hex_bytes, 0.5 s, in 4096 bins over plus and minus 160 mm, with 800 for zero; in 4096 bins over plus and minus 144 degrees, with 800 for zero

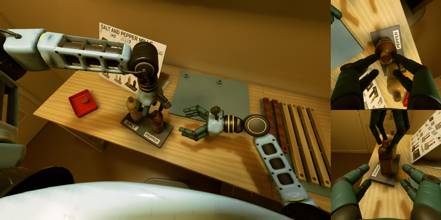R 78 450 230, -90 38 24, 26 0 97, 65, tips 19 -41 131, 19 41 131, -19 40 131, -19 -41 131. L -50 428 274, 0 100 0, -73 0 -68, 31, tips 19 24 131, 19 -24 131, -19 -23 131, -19 23 131. Base. Camera 608, 0 84 54, 100 0 0

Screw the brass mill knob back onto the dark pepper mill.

8027FE80480080080069E8008008008008008008008008008008008008868DE8038007FE495B89800800800800800800800800800800800800800800800
